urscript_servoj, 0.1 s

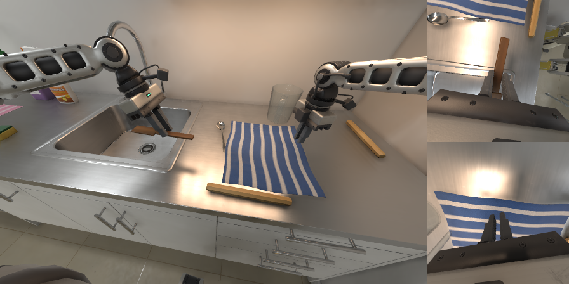R joints 110 22 -126 63 -60 75 -80, 569 -183 960, 0 1 -100, -93 -38 -1, 10. L joints 107 66 -99 104 117 -80 -53, 425 242 1023, 0 -40 -91, -100 0 0, 19. Torso joints 395. Base. Camera 122 20 1277, 73 18 -66, 24 -97 0
servoj([1.9144, 0.3768, -2.1941, 1.1006, -1.0445, 1.3037, -1.4046]) # right
rq_move(232) # right
servoj([1.8736, 1.1474, -1.7335, 1.8090, 2.0462, -1.3957, -0.9256]) # left
rq_move(212) # left
set_torso([0.395])
set_base([0.000, 0.000, 0.0000])

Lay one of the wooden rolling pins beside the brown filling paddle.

servoj([1.9969, 0.4390, -2.1930, 1.3463, -1.0385, 1.2462, -1.1912]) # right
rq_move(221) # right
servoj([1.8723, 1.1481, -1.7343, 1.8095, 2.0449, -1.3939, -0.9263]) # left
rq_move(255) # left
set_base([0.000, 0.000, 0.0002])
